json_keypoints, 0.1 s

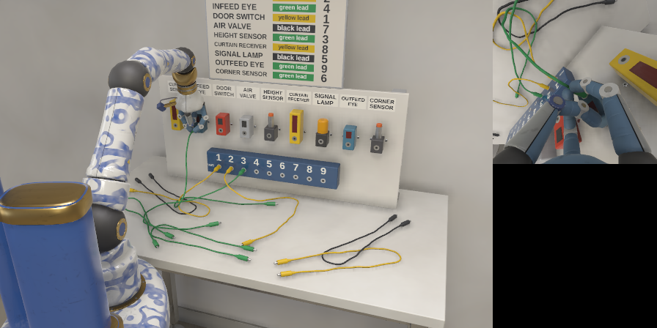R 652 -138 221, 29 -4 -96, 95 -13 29, 17, tips 0 28 102, 9 -5 140, -6 -9 139. Base. Camera -869 -344 781, 91 2 -41, 2 -100 -2
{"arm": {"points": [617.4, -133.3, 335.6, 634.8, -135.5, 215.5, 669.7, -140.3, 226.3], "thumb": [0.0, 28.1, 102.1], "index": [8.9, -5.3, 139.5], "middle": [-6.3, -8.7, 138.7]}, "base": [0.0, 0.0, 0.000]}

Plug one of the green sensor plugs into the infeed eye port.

{"arm": {"points": [620.4, -135.0, 336.4, 645.7, -138.3, 218.6, 666.5, -141.2, 225.2], "thumb": [0.0, 28.0, 100.1], "index": [-6.1, -1.3, 133.3], "middle": [5.6, -0.3, 135.2]}, "base": [0.0, 0.1, 0.000]}
